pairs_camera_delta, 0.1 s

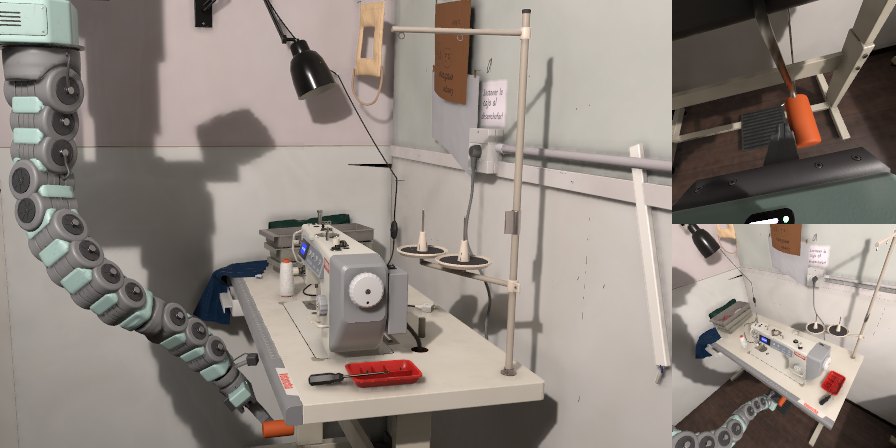R -162 501 1704, 59 76 27, 24 16 -96, 0. Base. Camera 1310, 1 -99 -16

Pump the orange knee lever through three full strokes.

position x=-6 y=-2 z=+26 rotation rx=-0.2 ry=-0.1 rz=+0.1
